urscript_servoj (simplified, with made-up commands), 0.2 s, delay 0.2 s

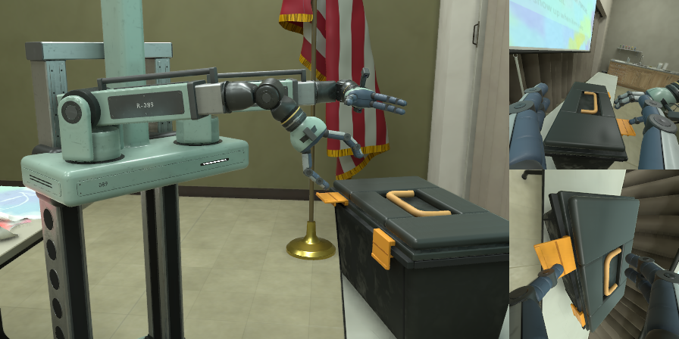R joints -31 95 47 12 -53 -25, 569 188 297, 49 48 -72, 41 60 68, 90, tips 0 -54 145, 12 53 147, -12 53 146. L joints 52 92 36 86 -87 9, 531 386 430, 81 -58 -7, -57 -81 11, 126, tips 0 75 145, 12 -74 147, -12 -74 147. Torso joints 660. Camera 1283 -800 578, -69 68 -23, 70 71 -1
right: servoj([-0.5401, 1.6662, 0.047, 0.2020, -0.9283, -0.4384])
right: rq_move(72)
right: set_thumb([0.000, -0.054, 0.145])
right: set_index([0.012, 0.053, 0.147])
right: set_middle([-0.012, 0.053, 0.146])
left: servoj([0.9001, 1.6095, 0.036, 1.4993, -1.5231, 0.1549])
left: rq_move(0)
left: set_thumb([0.000, 0.075, 0.145])
left: set_index([0.012, -0.074, 0.147])
left: set_middle([-0.012, -0.074, 0.147])
set_torso([0.660])

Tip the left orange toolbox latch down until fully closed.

right: servoj([-0.5383, 1.6622, 0.047, 0.2019, -0.9291, -0.4407])
right: rq_move(77)
right: set_thumb([0.000, -0.052, 0.145])
right: set_index([0.012, 0.050, 0.147])
right: set_middle([-0.012, 0.050, 0.146])
